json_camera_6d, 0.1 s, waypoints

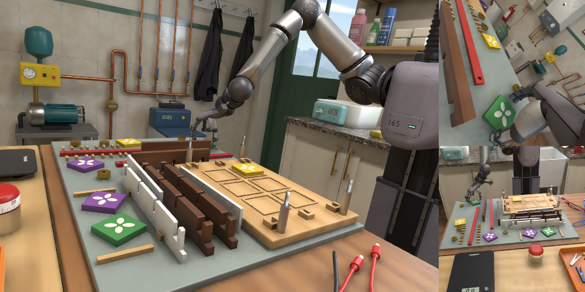R -49 -18 937, -13 96 26, -84 -25 49, 66, tips 13 0 104, 20 79 106, 5 79 106, -9 34 55. Base. Camera 261, 12 -96 -25
{"arm": {"position": [-0.049, -0.018, 0.937], "rotation": [-0.533, 0.157, -0.832, -0.836, -0.248, 0.489], "gripper": 0.066, "thumb": [0.013, 0.000, 0.104], "index": [0.020, 0.079, 0.106], "middle": [0.005, 0.079, 0.106], "ring": [-0.009, 0.034, 0.055]}, "base": [0.000, 0.000, 0.000]}

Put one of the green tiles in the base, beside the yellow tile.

{"arm": {"position": [-0.051, -0.008, 0.939], "rotation": [-0.524, 0.164, -0.836, -0.842, -0.243, 0.481], "gripper": 0.066, "thumb": [0.013, 0.000, 0.104], "index": [0.020, 0.079, 0.106], "middle": [0.005, 0.079, 0.106], "ring": [-0.009, 0.034, 0.055]}, "base": [0.000, 0.000, 0.000]}
